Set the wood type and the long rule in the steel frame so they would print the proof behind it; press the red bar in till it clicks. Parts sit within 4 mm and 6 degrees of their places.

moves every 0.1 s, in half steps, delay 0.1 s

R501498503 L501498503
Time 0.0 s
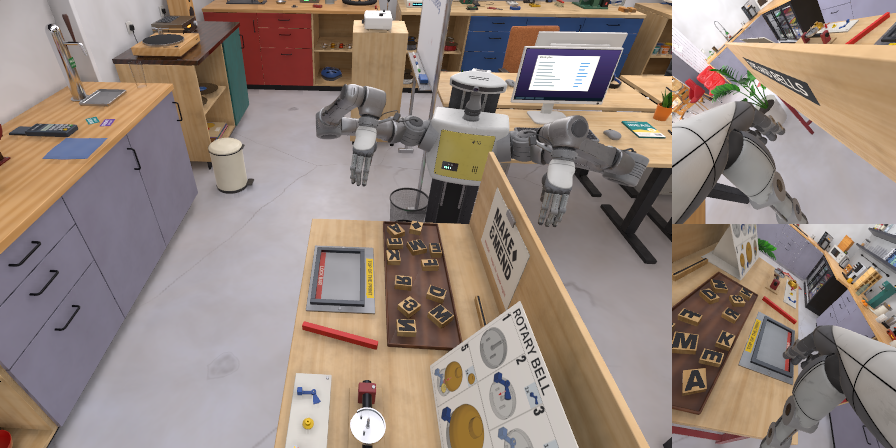C538 R526673536500600500471500404104t509490633i525612635m507613635r489613631e492669621 L654674488500600500529500596104t509510633i525388635m506387635r489387631e737666535

R502496501 L501496503
R502492501e500496496 L502492501e497496498
R502486501e500488496 L502486501e498488499
R502478504e499482497 L502478504e498482499
R502472504e500476496 L502472504e497476498
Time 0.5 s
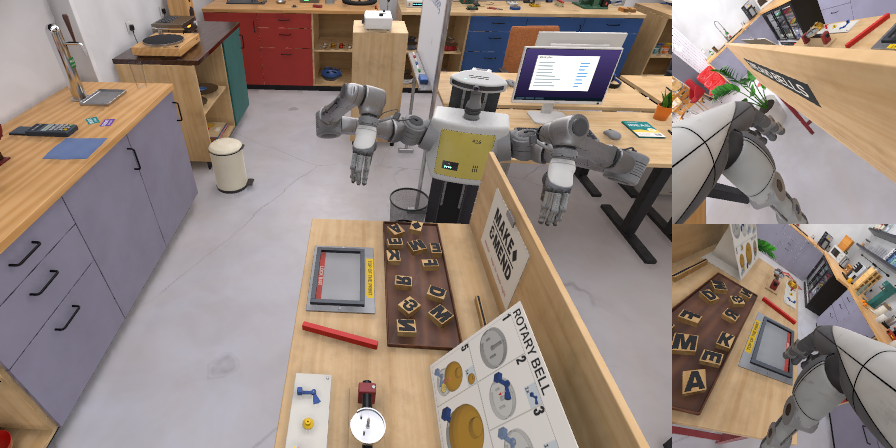C538 R526672536500600500471500404104t509490633i525612635m507613635r489613631e492667621 L654672488500600500529500596104t509510633i525388635m506387635r489387631e737663535

R501466503e500468496 L502466501e497470498
R502460501e500462496 L502460501e497464498
R502454501e500458496 L501454503e497460498
R501448503e501456494 L501448503e495456497
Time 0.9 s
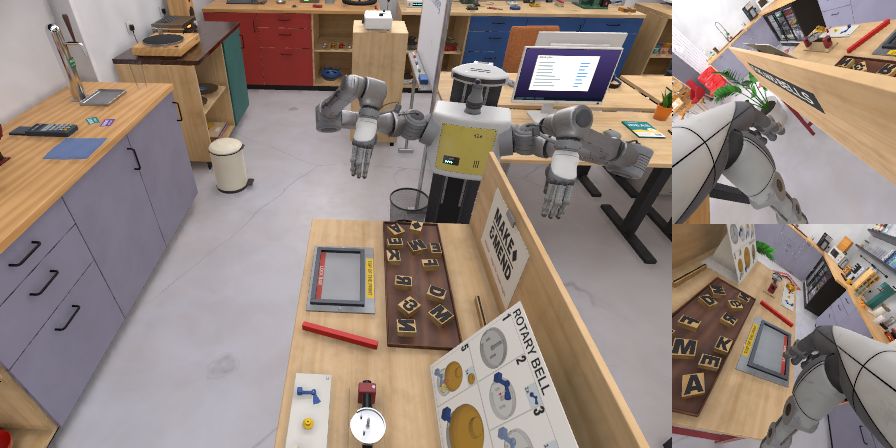C538 R526664536500600500471500404104t509490633i525612635m507613635r489613631e492658621 L654665488500600500529500596104t509510633i525388635m506387635r489387631e737655535

R501442503e504452493 L502444501e494452499
R503452502e503458495 L502454501e497460498
R502458501e501462494 L502458504e497462498
R502460501e500462496 L501458503e497462498
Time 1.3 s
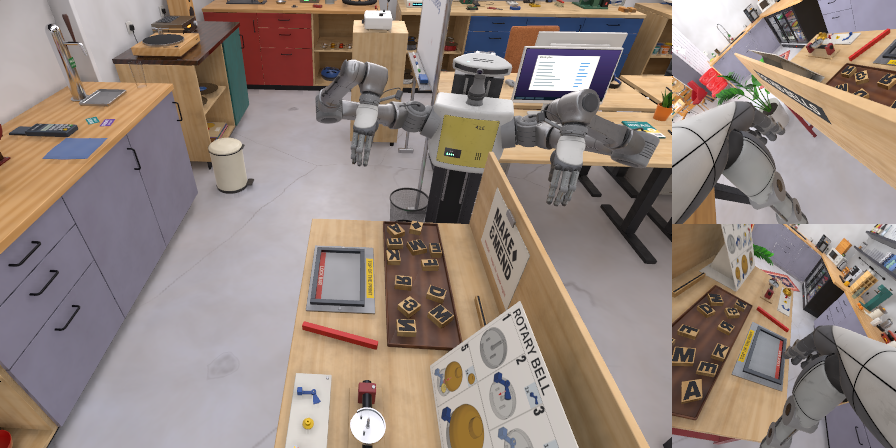C538 R526653536500600500471500404104t509490633i525612635m507613635r489613631e493649621 L654654488500600500529500596104t509510633i525388635m506387635r489387631e737645535

R501458503e500462496 L501456503e497462498
R501456503e500460496 L501456503e497462498
R501458503e500460496 L503460502e498462499
R503456502e500460496 L502460501e497462498
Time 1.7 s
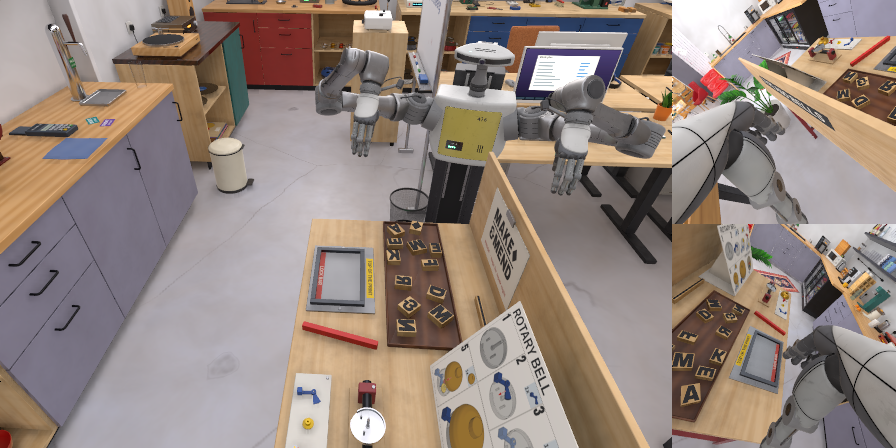C538 R525644536500600500471500404104t509490633i525612635m507613635r489613631e493640621 L654645488500600500529500596104t509510633i525388635m506387635r489387631e737636535

R503458502e500462496 L502458501e497462498
R502460501e500462496 L501458503e497462498
R501458503e500462496 L502458504e497462498
R501456503e500460496 L502456504e497462498
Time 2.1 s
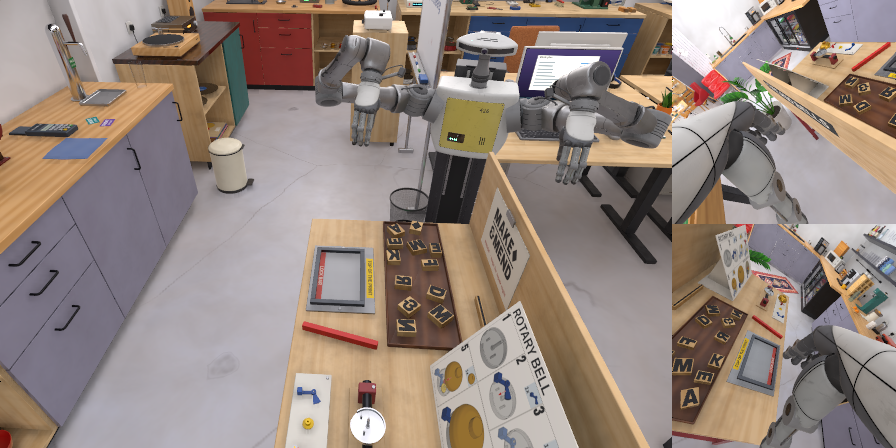C538 R526636536500600500471500404104t509490633i525612635m507613635r489613631e493631621 L654637488500600500529500596104t509510633i525388635m506387635r489387631e737628535

R501456503e500460496 L502458501e497460498
R501454503e500458496 L502456501e497458498
R503456502e500458496 L501456503e497458498
R503454502e501458494 L502452504e497458498
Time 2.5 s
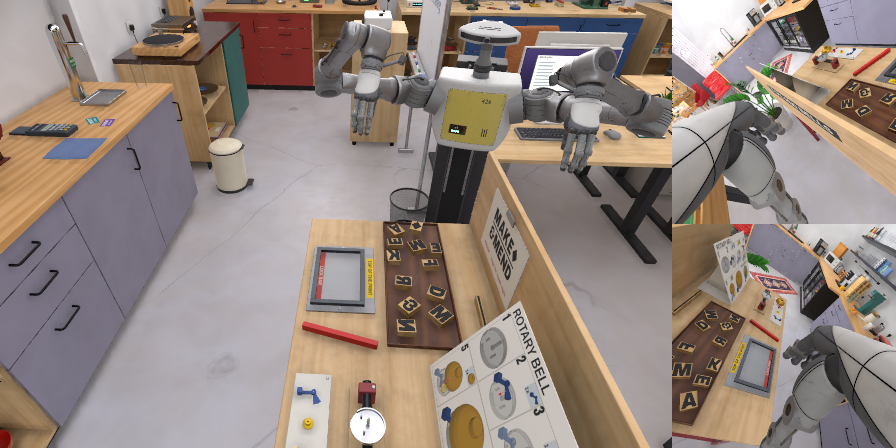C538 R525626536500600500471500404104t509490633i525612635m507613635r489613631e493622621 L654627488500600500529500596104t509510633i525388635m506387635r489387631e737618535

R501456503e500460496 L502456504e497460498
R501456503e500460496 L502458501e497460498
R502454504e500458496 L502456501e497460498
R503452502e501456494 L502452501e495458497
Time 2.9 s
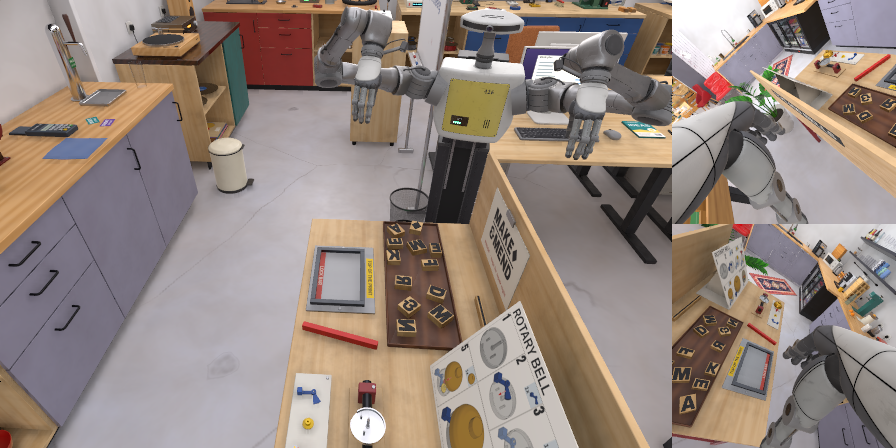C538 R525616536500600500471500404104t509490633i525612635m507613635r489613631e493612621 L654617488500600500529500596104t509510633i525388635m506387635r489387631e737609535

R502454501e500458496 L502454504e497458498
R502454501e500458496 L502454504e497458498
R501454503e500458496 L501454503e497458498
R502454504e500458496 L501454503e497458498
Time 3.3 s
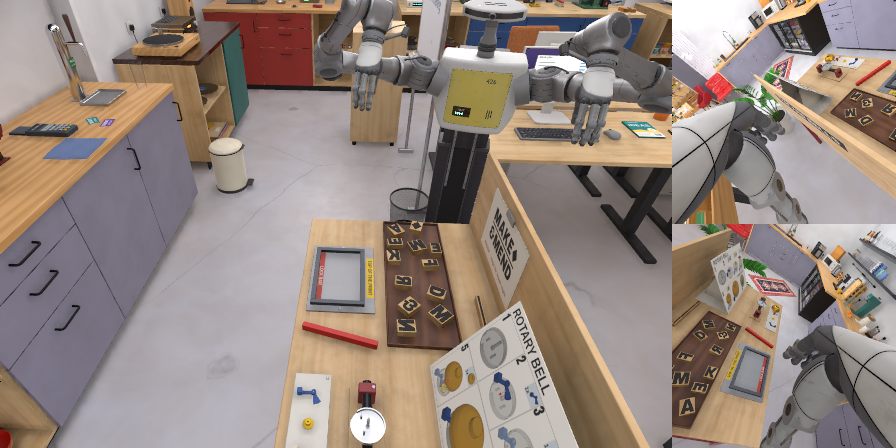C538 R526606536500600500471500404104t509490633i525612635m507613635r489613631e493603621 L654607488500600500529500596104t509510633i525388635m506387635r489387631e737599535

R502456504e500458496 L501456503e497460498
R502456504e500458496 L503456502e497460498
R502452501e501458494 L503454502e497458498
R502454501e501458494 L502454504e497458498
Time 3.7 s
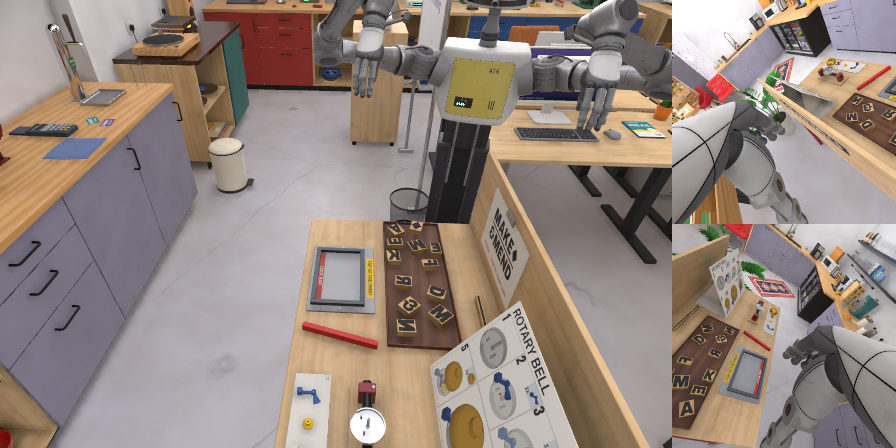C538 R525597536500600500471500404104t509490633i525612635m507613635r489613631e493593621 L654598488500600500529500596104t509510633i525388635m506387635r489387631e737590535

R503456502e500458496 L501456503e495460497
R502454504e500458496 L501454503e495458497
R501452503e501458494 L501452503e497458498
R501454503e501460494 L502454504e497460498
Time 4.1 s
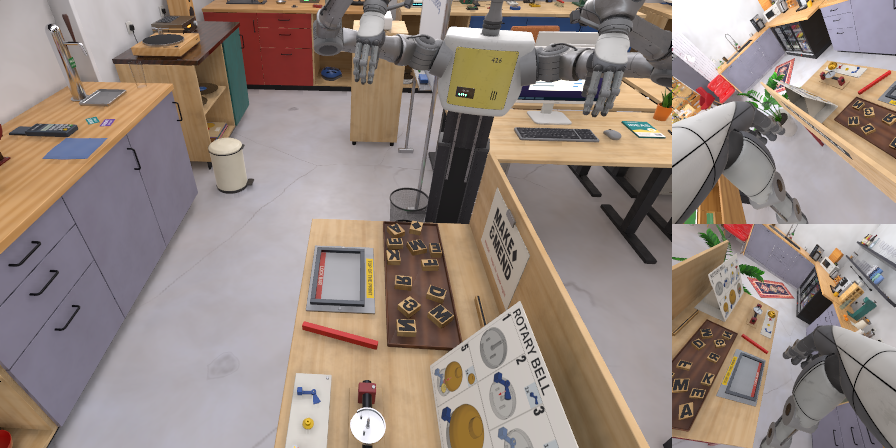C538 R526587536500600500471500404104t509490633i525612635m507613635r489613631e493584621 L654588488500600500529500596104t509510633i525388635m506387635r489387631e737580535

R502456504e501460494 L503456502e497460498
R503456502e500460496 L503458502e497460498
R502460501e500460496 L502460501e497462498
R501464503e499464497 L501466503e498466496
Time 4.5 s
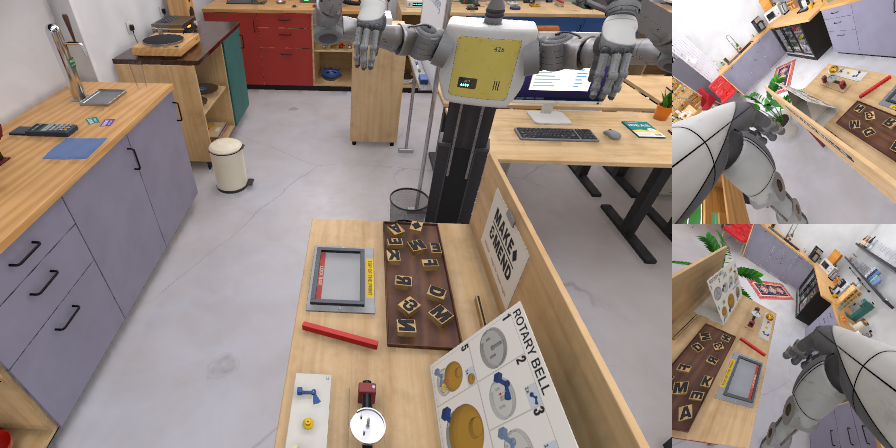C538 R526579536500600500471500404104t509490633i525612635m507613635r489613631e493575621 L654580488500600500529500596104t509510633i525388635m506387635r489387631e737571535

R502472504e498470499 L502470504e499470497
R502478504e499478497 L502476504e499478497
R502486504e501488494 L502486504e497488498
R502490501 L501492503
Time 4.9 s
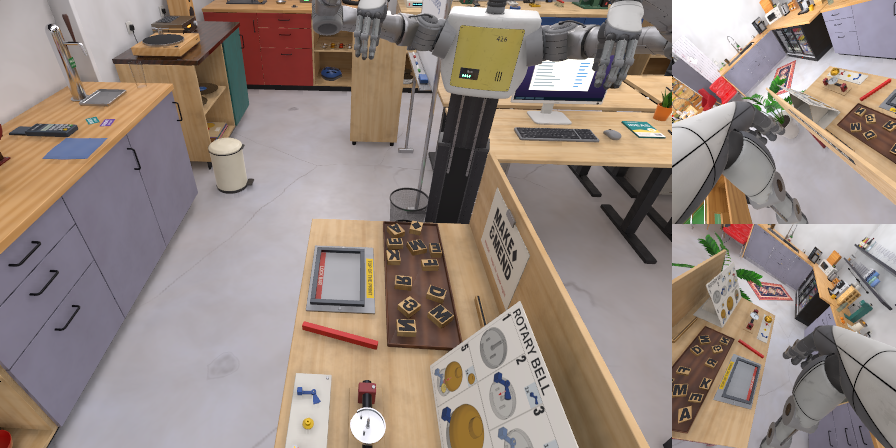C538 R526574536500600500471500404104t509490633i525612635m507613635r489613631e492569621 L654575488500600500529500596104t509510633i525388635m506387635r489387631e737566535

R502494501 L502496501
hold
hold
L502496504
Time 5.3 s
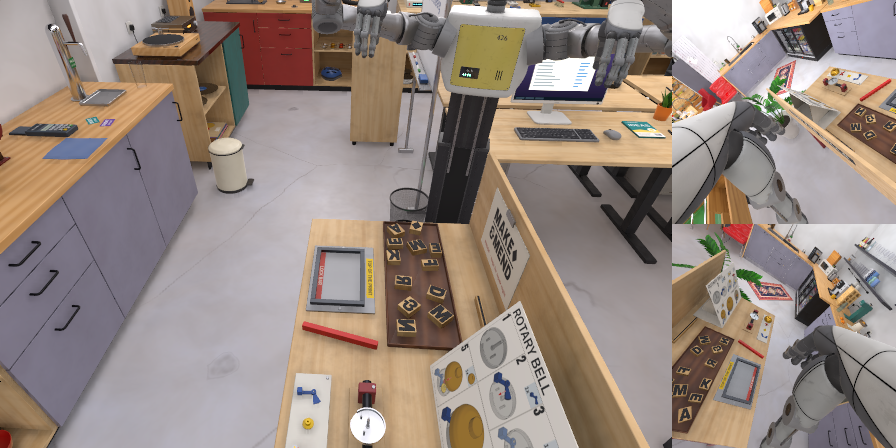C538 R525574536500600500471500404104t509490633i525612635m507613635r489613631e492569621 L654575487500600500529500596104t509510633i525388635m506387635r489387631e737566535

hold
B500498500
B501495501
B503490502
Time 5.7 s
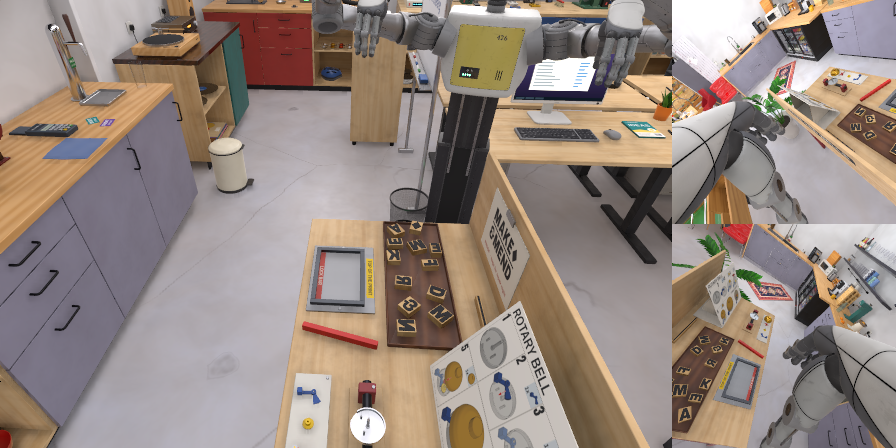C538 R525573536500600500471500404104t509490633i525612635m507613635r489613631e491569621 L654574488500600500529500596104t509510633i525388635m506387635r489387631e736566535

B505485503
B506480504
B506476505
B508472506
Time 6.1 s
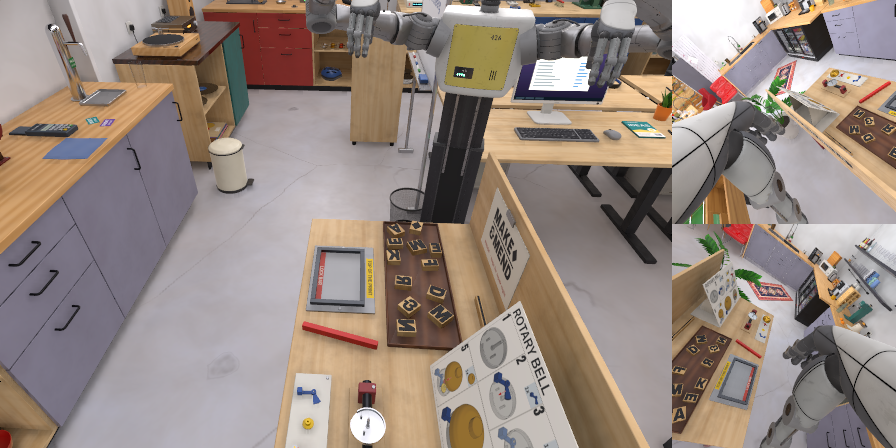C538 R517574534500600500472500404104t509490633i525612635m507613635r489613631e484569619 L646575488500600500528500596104t509510633i525388635m506387635r489387631e729566536

B509467507
B510463507
B511459508
B513455509
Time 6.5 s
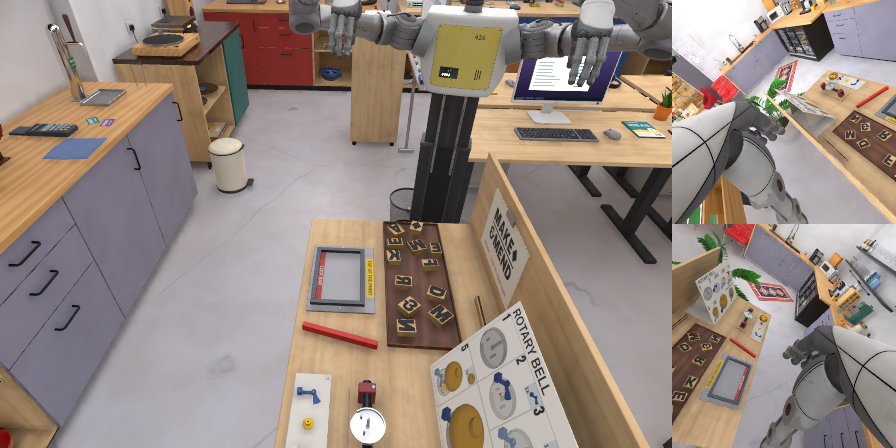C538 R503573532500600500475500403104t509490633i525612635m507613635r489613631e468569616 L633574488500600500525500597104t509510633i525388635m506387635r489387631e716566539

B514451510
B515448510
B516445511
B517441512
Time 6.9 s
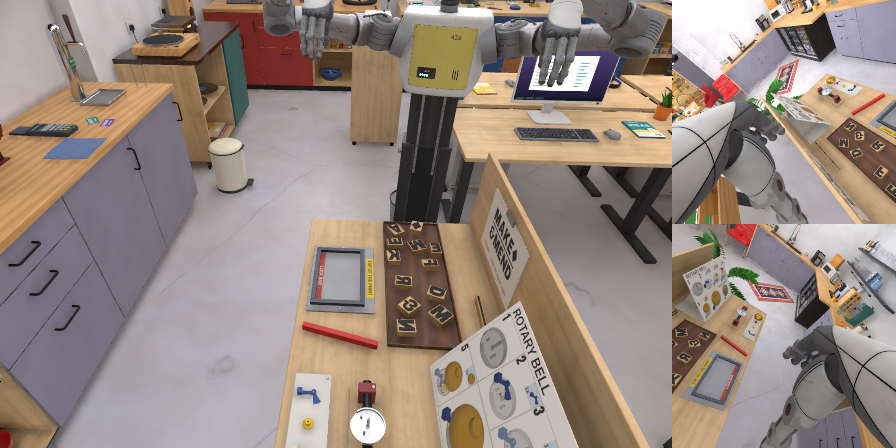C538 R485573528500600500477500403104t509490633i525612635m507613635r489613631e446569611 L617575488500600500523500597104t509510633i525388635m506387635r489387631e696566541

B517439512
B517437513
B518435513
B519433514
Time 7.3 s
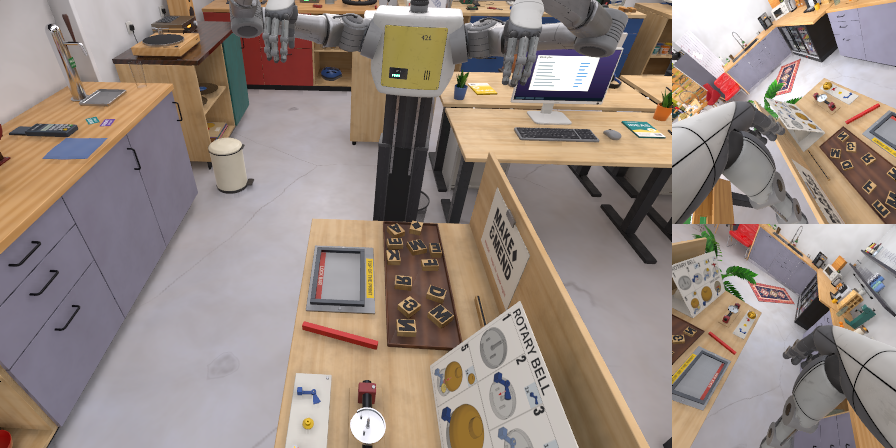C538 R459573522500600500482500402104t509490633i525612635m507613635r489613631e420569604 L592574488500600500518500598104t509510633i525388635m506387635r489387631e673566544

B520431514
B520430514
B520429514
B521428514
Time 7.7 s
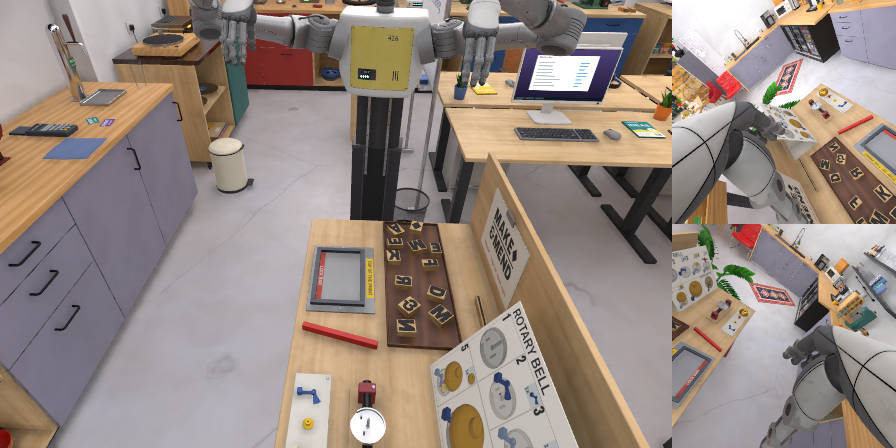C538 R437574515500600500485500401104t509490633i525612635m507613635r489613631e391569595 L571574486500600500515500599104t509510633i525388635m506387635r489387631e646566545

B521428515
B520429515
B520429514
B520430514
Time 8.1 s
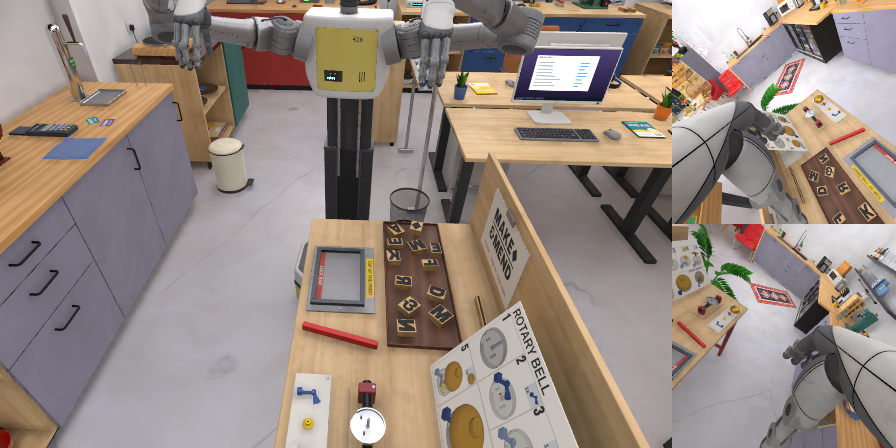C538 R411574507500600500490500401104t509490633i525612635m507613635r489613631e362569584 L546574483500600500510500599104t509510633i525388635m506387635r489387631e619566546

B520430514
B520431514
B519434513
B518436513
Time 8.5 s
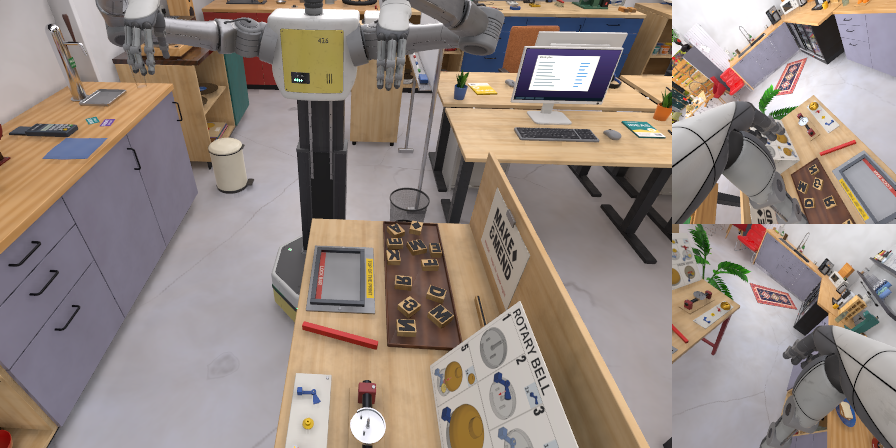C538 R383574496500600500494500400104t509490633i525612635m507613635r489613631e335569572 L519574479500600500506500600104t509510633i525388635m506387635r489387631e593566545

B517438512
B517440512
B516443512
B515446511
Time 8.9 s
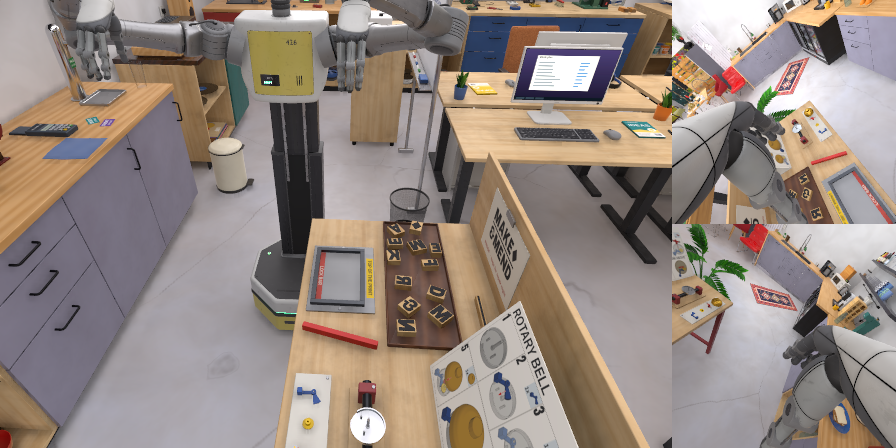C538 R365574488500600500497500400104t509490633i525612635m507613635r489613631e311569562 L502574476500600500503500600104t509510633i525388635m506387635r489387631e570566543

B514450510
B514453509
B513457509
B511461508
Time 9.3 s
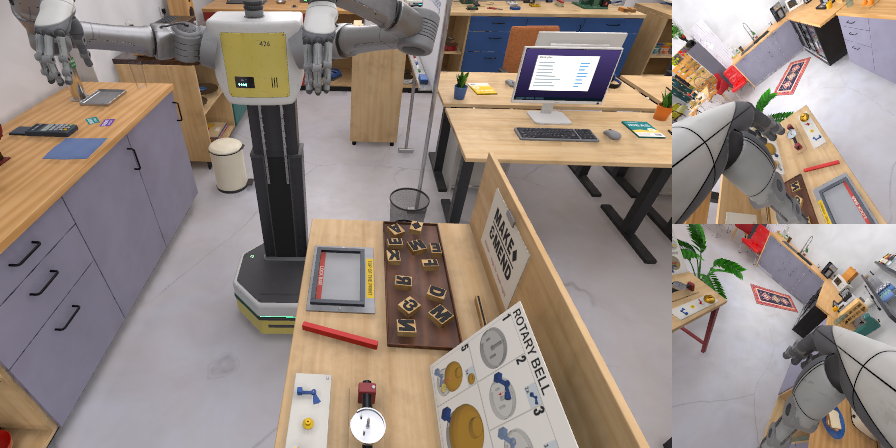C538 R347574479500600500501500400104t509490633i525612635m507613635r489613631e292569552 L484574471500600500499500600104t509510633i525388635m506387635r489387631e552566541

B509465507
B509469506
B508473506
B506478504
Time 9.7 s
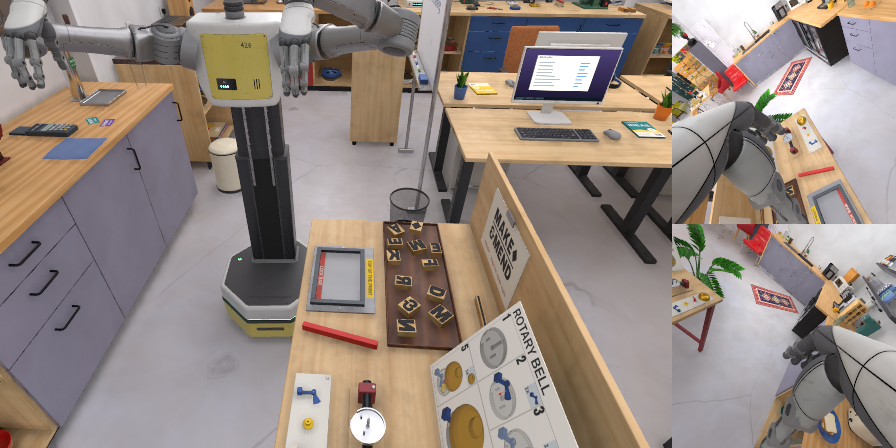C538 R337574475500600500502500400104t509490633i525612635m507613635r489613631e280569546 L474574469500600500498500600104t509510633i525388635m506387635r489387631e540566540

B504483503
B503488502
B502492502
hold
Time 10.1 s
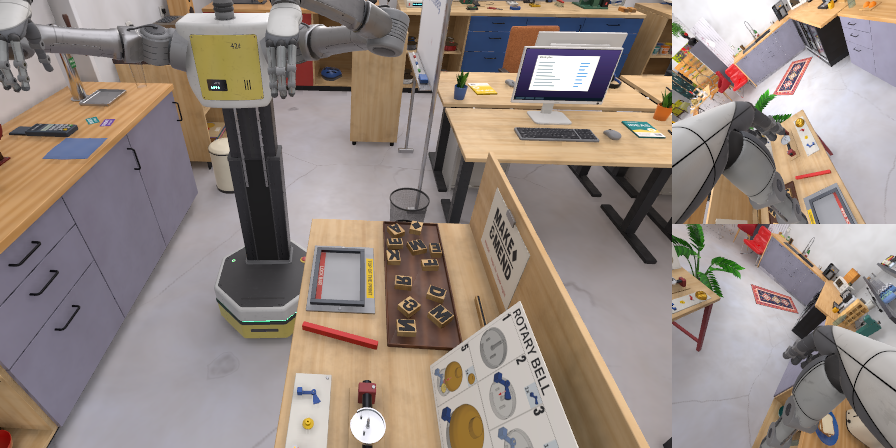C538 R333574473500600500503500400104t509490633i525612635m507613635r489613631e275569543 L470574468500600500497500600104t509510633i525388635m506387635r489387631e535566539

B503498503
B507495507
B511491512
B516488516
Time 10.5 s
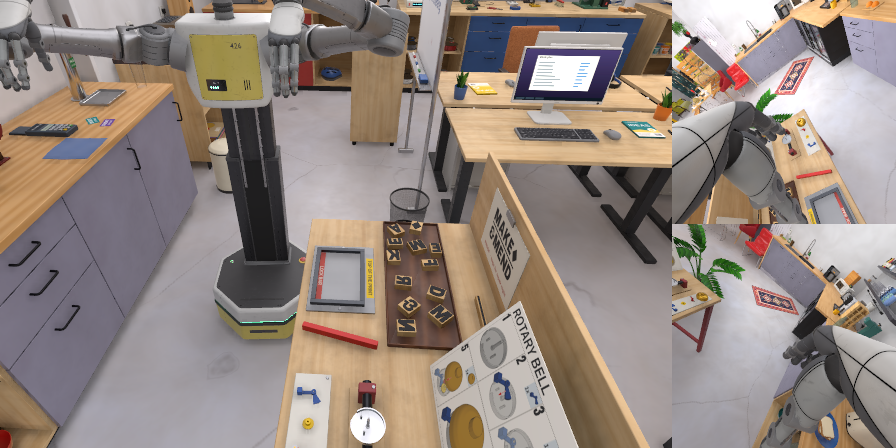C538 R336573468500600500506500400104t509490633i525612635m507613635r489613631e275569538 L473574467500600500494500600104t509510633i525388635m506387635r489387631e534566539

B521485521
B525482526
B529479530
B533476534
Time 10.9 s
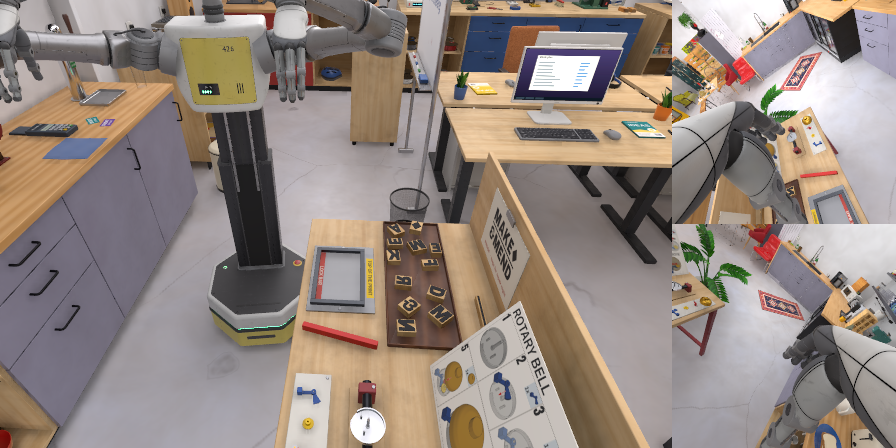C538 R339574453500600500512500401104t509490633i525612635m507613635r489613631e275569517 L476574461500600500488500599104t509510633i525388635m506387635r489387631e533566538

B537473538
B541471542
B544469544
B547467547
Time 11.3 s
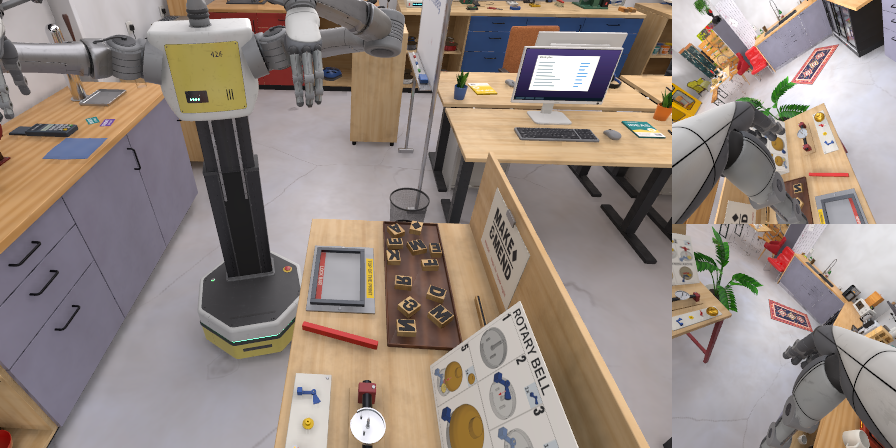C538 R351573425500600500526500403104t509490633i525612635m507613635r489613631e277569484 L485574452500600500474500597104t509510633i525388635m506387635r489387631e531566536

B549465550
B551464553
B553463555
B554462555
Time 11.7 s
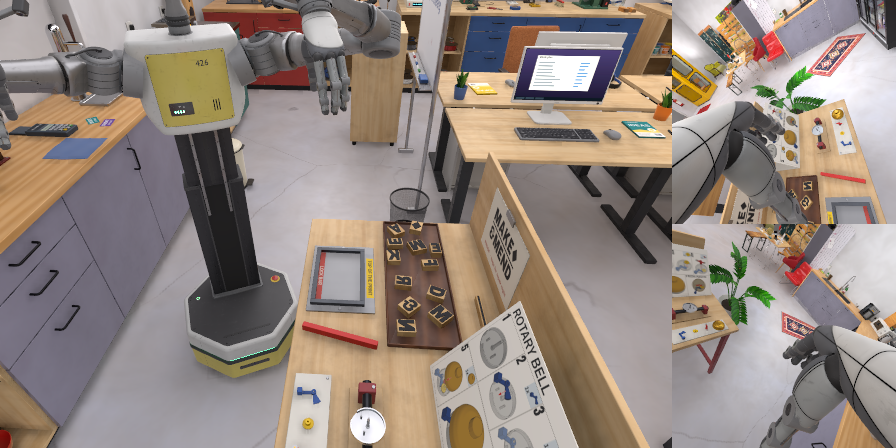C538 R366574399500600500539500408104t509490633i525612635m507613635r489613631e287569443 L496574444500600500461500592104t509510633i525388635m506387635r489387631e530566534

B556461556
B556462556
B556462557
B555462556
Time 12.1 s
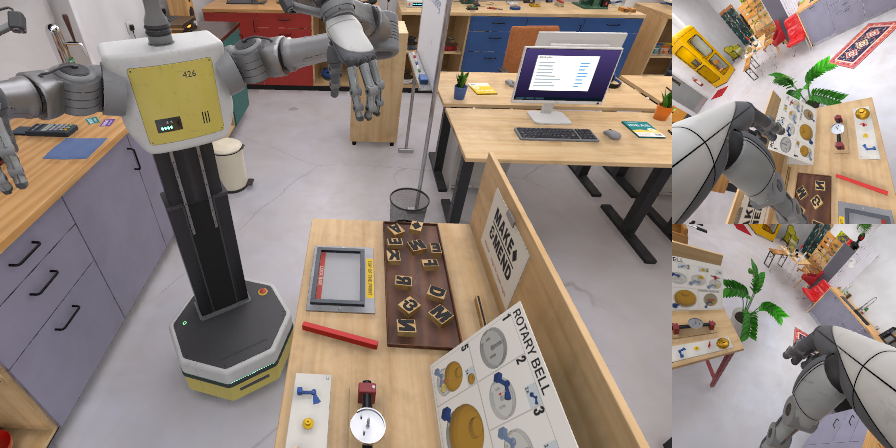C538 R390574369500600500554500416104t509490633i525612635m507613635r489613631e304569400 L510574436500600500446500584104t509510633i525388635m506387635r489387631e528566531

B555462556
B554463554
B551464552
B550465551
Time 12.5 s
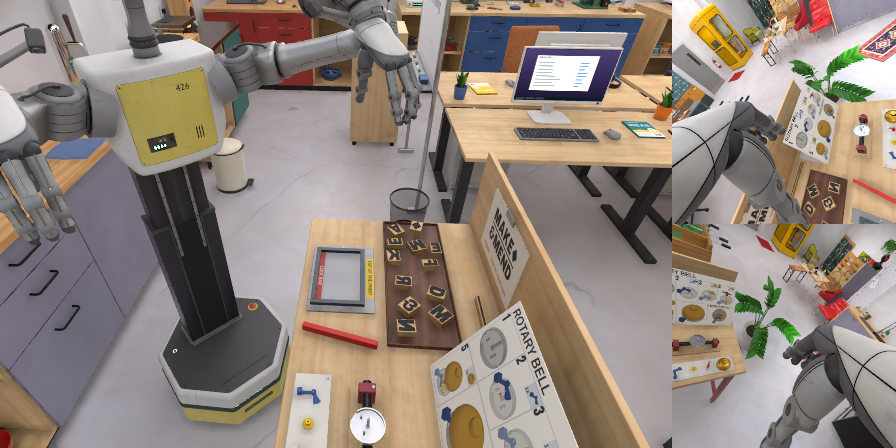C538 R421574344500600500569500427104t509490633i525612635m507613635r489613631e327569362 L527574431500600500431500573104t509510633i525388635m506387635r489387631e527566528

B547467548
B544469545
B541470542
B538473539
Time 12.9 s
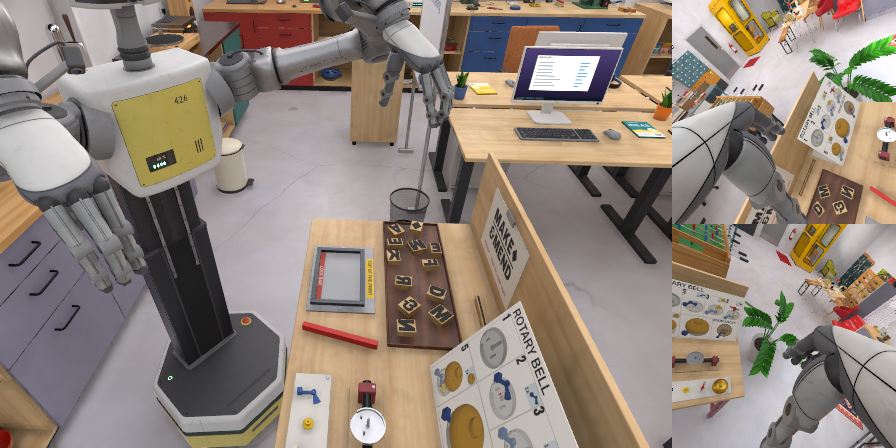C538 R443574330500600500577500436104t509490633i525612635m507613635r489613631e352569333 L538574429500600500423500564104t509510633i525388635m506387635r489387631e527566525

B534476535
B530478531
B525481526
B521485522
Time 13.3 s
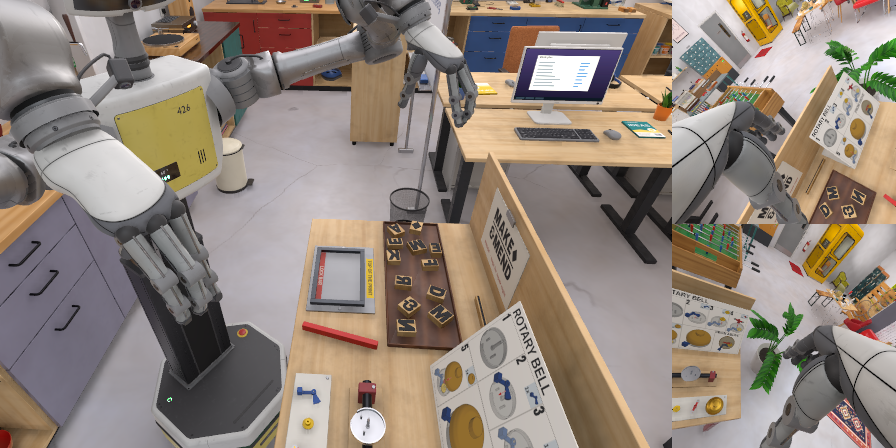C538 R462574321500600500582501443104t509490633i525612635m507613635r489613631e370569316 L547575428500600500418500557104t509510633i525388635m506387635r489387631e527566523

B517488517
B512491512
B507494508
hold
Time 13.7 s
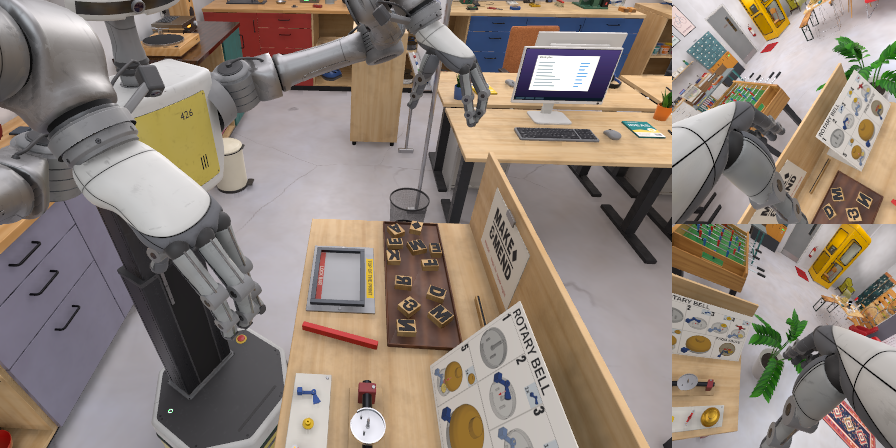C538 R470574318500600500585500447104t509490633i525612635m507613635r489613631e379569309 L551574429500600500415500553104t509510633i525388635m506387635r489387631e527566522

hold
hold
hold
Lr499511501
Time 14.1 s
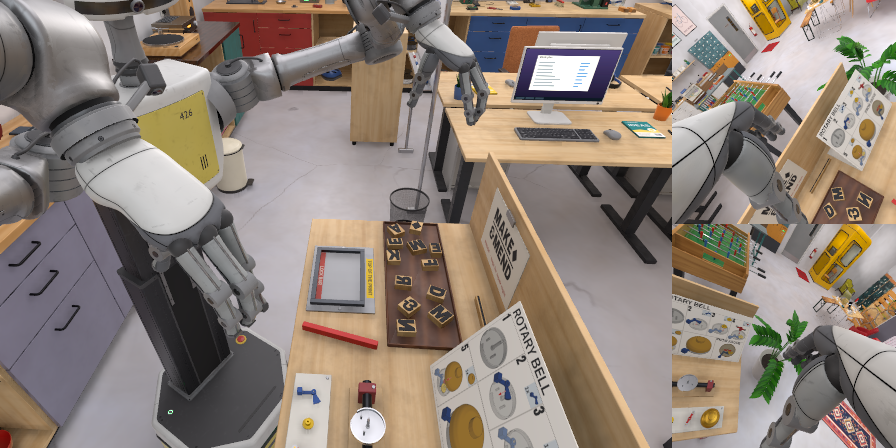C538 R470573319500600500585500447104t509490633i525612635m507613635r489613631e379569309 L550574429500600500415500553104t509510633i525388635m506387635r489387631e527566522

Lr499545493
Li501500500r500563468
Lr501552444
Lr502523451
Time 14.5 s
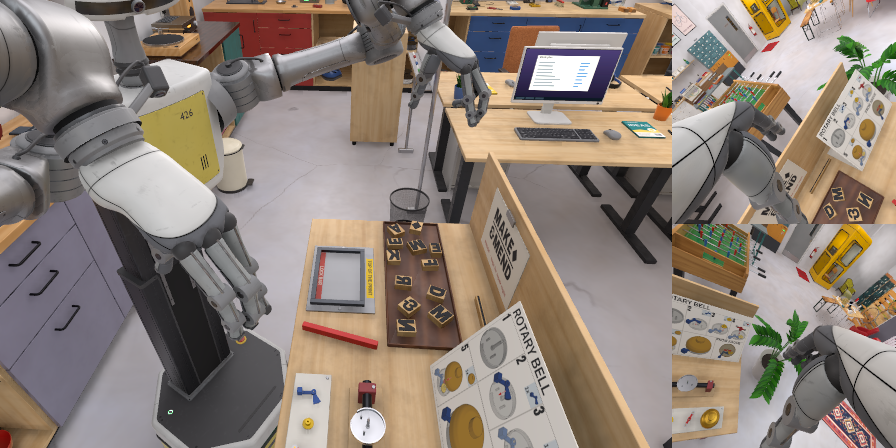C538 R470574318500600500585500447104t509490633i525612635m507613635r489613631e379569309 L551574429500600500415500553104t509510633i526388635m506387635r489456587e527566522

hold
Lr500500492
Lt500498501i500501500
L499506506t501494501i500504501m500504500
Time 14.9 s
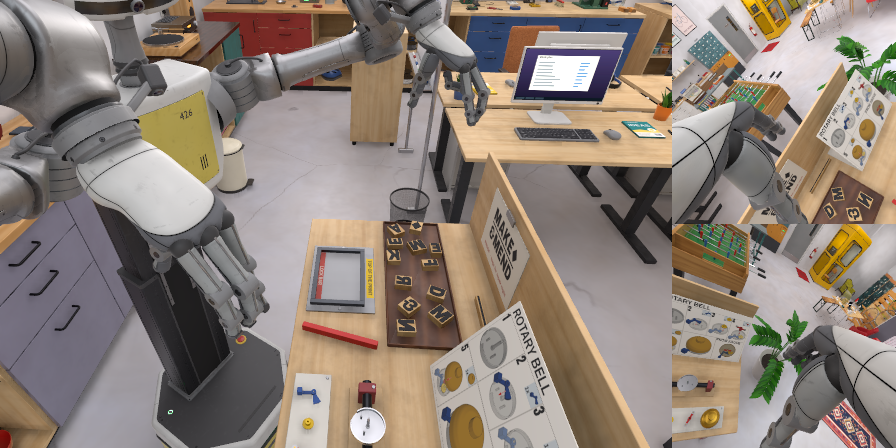C538 R470573318500600500585500447104t509490633i525612635m507613635r489613631e379569309 L550574429500600500415500553104t509509633i526389635m506388635r489457572e527566522

L497518512t501491501i500507501m500507500
L493538526500498500500t502490500i500510500m500510500
L491560541500494500500i500511500m500510500
L489580552500494500500i500509499m500510500
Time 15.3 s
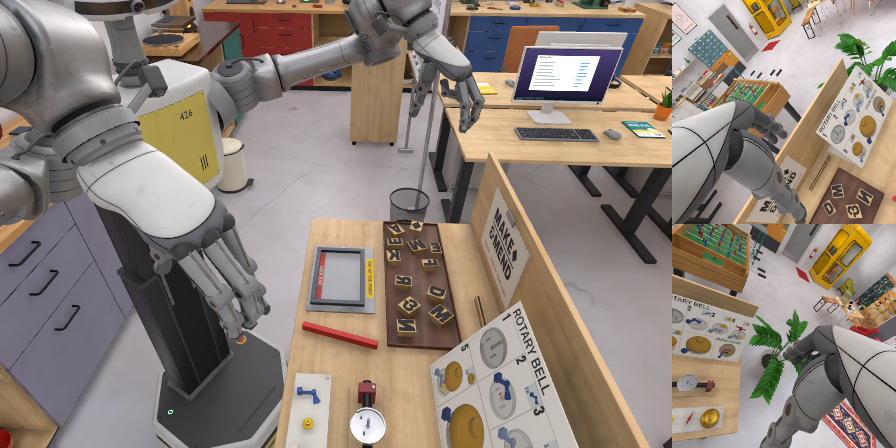C538 R470574318500600500585500447104t509490633i525612635m507613635r489613631e379569309 L549585435500600500414500551081t511497634i526401636m506400635r489457572e526570529

L491590558500494500500t500498499i500503500m500505500
L490594559500494500500i500502500m500504500
L488596558499494502500i500501500m500501500
L489596557499494502500t500492500i500505500m500504500r500500498
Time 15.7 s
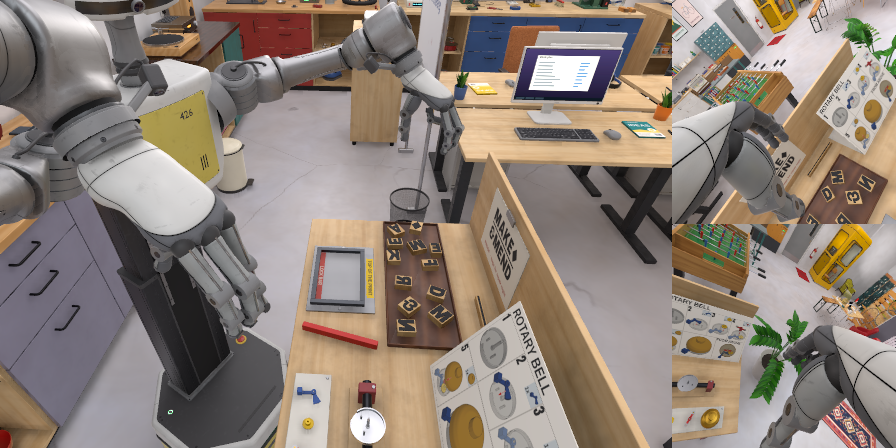C538 R470573318500600500585500447104t509490633i525612635m507613635r489613631e379569309 L548603446500600500412500548076t511496634i526404635m506404635r489457572e521578545

L489596557502494501500t500500499i500501500m500501500r500500499
L488594558502494501500t499500500e465518561
L488594558500494500500t500501500i500498500r500500501
L488594558500494500500
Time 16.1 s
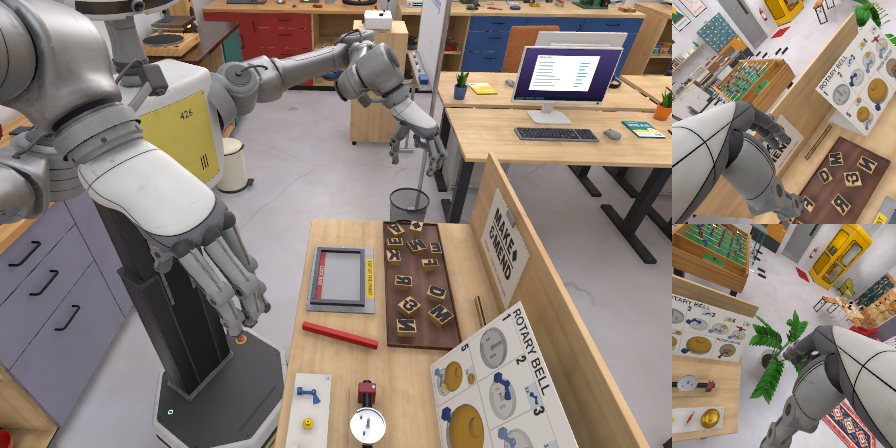C538 R470573318500600500585500447104t509490633i525612635m507613635r489613631e379569309 L545626459500600500410500543072t511494634i526405636m506405635r489457571e513582559

L489596557500494500500
L491594558500492500500
L490596559500492500500
L489594557500494500500
